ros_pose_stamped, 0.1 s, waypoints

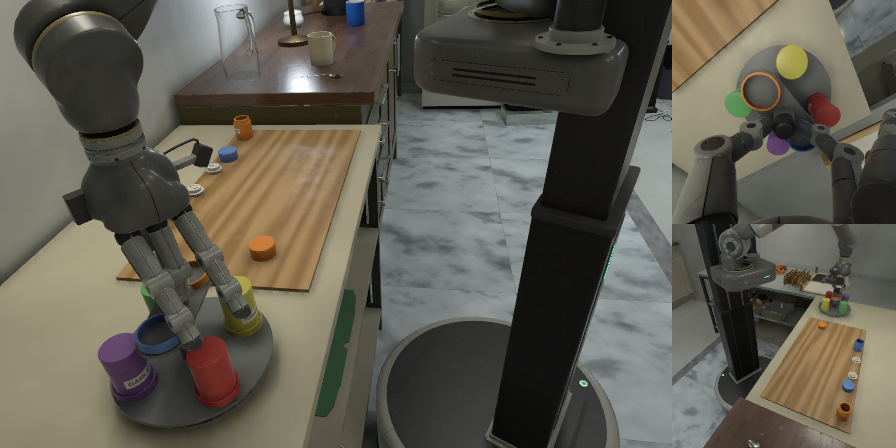R 272 582 162, 0 0 -100, -98 18 0, 30, tips 0 -28 175, 30 124 157, 0 25 178, -30 124 157. Base. Camera -182 800 533, 52 -64 -56, -81 -58 -8
pose: {position: {x: 0.2718, y: 0.5817, z: 0.1624}, orientation: {x: -0.639, y: 0.769, z: 0.002, w: 0.000}}
gripper: {position: 0.0297}
thumb: {thumb_x: 0.0000, thumb_y: -0.0276, thumb_z: 0.1755}
index: {index_x: 0.0303, index_y: 0.1244, index_z: 0.1572}
middle: {middle_x: 0.0000, middle_y: 0.0254, middle_z: 0.1777}
ring: {ring_x: -0.0303, ring_y: 0.1240, ring_z: 0.1570}
base: {forward: 0.0000, left: 0.0000, turn_left: 0.000}

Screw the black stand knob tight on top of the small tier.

pose: {position: {x: 0.2720, y: 0.5809, z: 0.1624}, orientation: {x: -0.665, y: 0.747, z: 0.002, w: 0.000}}
gripper: {position: 0.0271}
thumb: {thumb_x: 0.0000, thumb_y: -0.0236, thumb_z: 0.1755}
index: {index_x: 0.0303, index_y: 0.1245, index_z: 0.1561}
middle: {middle_x: 0.0000, middle_y: 0.0265, middle_z: 0.1779}
ring: {ring_x: -0.0303, ring_y: 0.1253, ring_z: 0.1567}
base: {forward: -0.0002, left: 0.0000, turn_left: 0.000}
